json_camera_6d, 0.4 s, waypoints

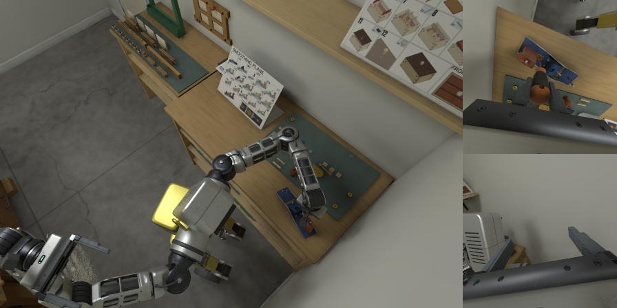R -322 281 602, 93 36 1, -31 82 -48, 110. L 328 241 1128, 14 39 91, -74 -57 35, 31. Base. Camera 1321, -7 -46 -88
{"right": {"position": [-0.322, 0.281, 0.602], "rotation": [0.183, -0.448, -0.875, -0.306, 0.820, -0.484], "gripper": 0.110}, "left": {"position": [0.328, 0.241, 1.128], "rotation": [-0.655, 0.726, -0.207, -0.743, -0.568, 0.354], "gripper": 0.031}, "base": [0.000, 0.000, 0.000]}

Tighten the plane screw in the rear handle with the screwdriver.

{"right": {"position": [-0.321, 0.280, 0.601], "rotation": [0.183, -0.449, -0.875, -0.306, 0.820, -0.485], "gripper": 0.110}, "left": {"position": [0.328, 0.241, 1.131], "rotation": [-0.980, 0.000, 0.198, 0.092, -0.886, 0.454], "gripper": 0.000}, "base": [0.000, 0.000, 0.000]}
